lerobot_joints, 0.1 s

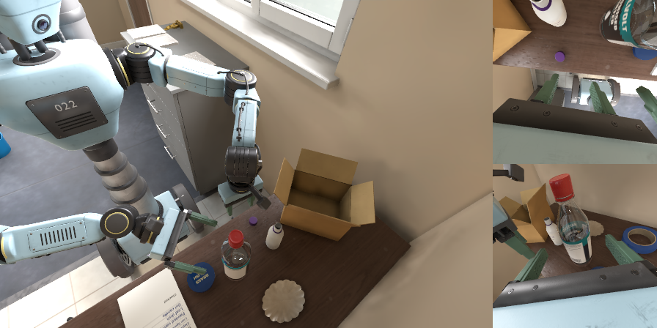R joints 72 11 -89 84 -160 31 -122, 569 144 161, 63 67 -38, 73 -68 0, 110. L joints 81 46 -83 85 84 -91 32, 511 285 131, -1 0 -100, -12 -99 0, 59. Torso joints 276. Camera 777 94 722, -51 39 -77, 58 82 4
{"right_j1.pos": 71.7, "right_j2.pos": 11.0, "right_j3.pos": -89.2, "right_j4.pos": 83.8, "right_j5.pos": -160.0, "right_j6.pos": 31.3, "right_j7.pos": -121.5, "right_grip.pos": 100, "left_j1.pos": 81.3, "left_j2.pos": 45.8, "left_j3.pos": -83.0, "left_j4.pos": 85.2, "left_j5.pos": 84.3, "left_j6.pos": -90.7, "left_j7.pos": 32.2, "left_grip.pos": 54, "t1.pos": 276.0}

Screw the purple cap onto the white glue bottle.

{"right_j1.pos": 71.7, "right_j2.pos": 11.1, "right_j3.pos": -89.2, "right_j4.pos": 83.8, "right_j5.pos": -160.0, "right_j6.pos": 31.2, "right_j7.pos": -121.5, "right_grip.pos": 100, "left_j1.pos": 77.6, "left_j2.pos": 45.9, "left_j3.pos": -82.5, "left_j4.pos": 78.6, "left_j5.pos": 81.9, "left_j6.pos": -87.5, "left_j7.pos": 48.1, "left_grip.pos": 54, "t1.pos": 276.0}
